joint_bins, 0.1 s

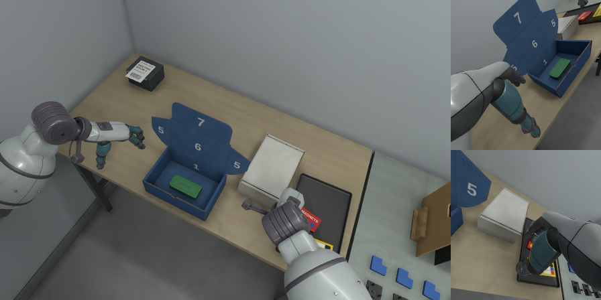R joints 68 60 -72 111 36 -67 67, 680 -296 130, -1 0 -100, 99 -16 -1, 70, tips 21 13 153, 30 103 154, 6 103 154. L joints 26 27 -7 118 36 -88 -3, 617 234 158, 0 0 -100, -90 43 0, 119, tips 21 14 152, 29 -127 154, 5 -130 155. Torso joints 544. Base. Camera 284 -232 987, 52 18 -84, 45 -89 8

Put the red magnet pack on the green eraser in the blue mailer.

128 130 129 119 133 135 120 148 128 128 128 128 128 128 128 128 128 127 128 128 128 128 128 128 255 128 128 128 128 128 128 128 128 128 129 128 128 128
